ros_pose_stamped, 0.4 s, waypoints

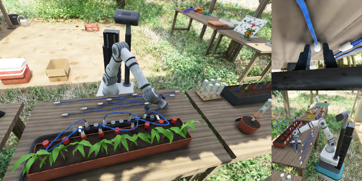R 398 446 18, -41 57 -71, -81 -59 0, 23. Base. Camera 1111 208 726, -77 3 -64, -2 100 6
pose: {position: {x: 0.3982, y: 0.4463, z: 0.0182}, orientation: {x: -0.824, y: 0.421, z: 0.338, w: 0.174}}
gripper: {position: 0.0232}
base: {forward: 0.0000, left: 0.0000, turn_left: 0.000}

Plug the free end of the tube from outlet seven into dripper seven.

pose: {position: {x: 0.3967, y: 0.4473, z: 0.0144}, orientation: {x: -0.824, y: 0.421, z: 0.337, w: 0.175}}
gripper: {position: 0.0001}
